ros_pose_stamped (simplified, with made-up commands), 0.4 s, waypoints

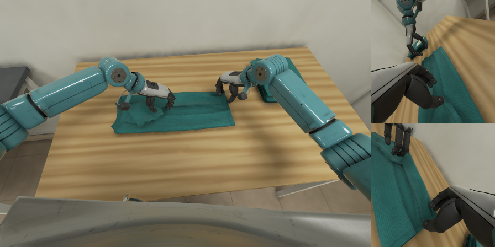R 557 -131 880, -2 -1 -100, 78 62 -2, 36, tips 15 21 124, 21 72 125, 4 73 125. L 488 112 879, 0 0 -100, -37 93 0, 36, tips 15 -21 125, 21 -73 125, 4 -73 126. Base. Camera 118 3 1401, 51 2 -86, 5 -100 0
right_pose: {position: {x: 0.5568, y: -0.1314, z: 0.8804}, orientation: {x: -0.436, y: -0.900, z: 0.008, w: 0.007}}
right_gripper: {position: 0.0364}
right_thumb: {thumb_x: 0.0148, thumb_y: 0.0209, thumb_z: 0.1245}
right_index: {index_x: 0.0211, index_y: 0.0720, index_z: 0.1254}
right_middle: {middle_x: 0.0040, middle_y: 0.0725, middle_z: 0.1253}
left_pose: {position: {x: 0.4884, y: 0.1119, z: 0.8788}, orientation: {x: 0.189, y: -0.982, z: 0.000, w: 0.001}}
left_gripper: {position: 0.0363}
left_thumb: {thumb_x: 0.0152, thumb_y: -0.0215, thumb_z: 0.1245}
left_index: {index_x: 0.0207, index_y: -0.0727, index_z: 0.1249}
left_middle: {middle_x: 0.0042, middle_y: -0.0728, middle_z: 0.1257}
base: {forward: 0.0000, left: 0.0000, turn_left: 0.000}

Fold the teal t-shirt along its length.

right_pose: {position: {x: 0.5121, y: -0.1383, z: 0.8791}, orientation: {x: -0.220, y: -0.976, z: -0.001, w: 0.000}}
right_gripper: {position: 0.0361}
right_thumb: {thumb_x: 0.0148, thumb_y: 0.0211, thumb_z: 0.1239}
right_index: {index_x: 0.0211, index_y: 0.0721, index_z: 0.1253}
right_middle: {middle_x: 0.0040, middle_y: 0.0723, middle_z: 0.1254}
left_pose: {position: {x: 0.5422, y: 0.0767, z: 0.8825}, orientation: {x: 0.173, y: -0.985, z: -0.003, w: 0.000}}
left_gripper: {position: 0.0367}
left_thumb: {thumb_x: 0.0154, thumb_y: -0.0213, thumb_z: 0.1244}
left_index: {index_x: 0.0207, index_y: -0.0729, index_z: 0.1249}
left_middle: {middle_x: 0.0042, middle_y: -0.0730, middle_z: 0.1258}
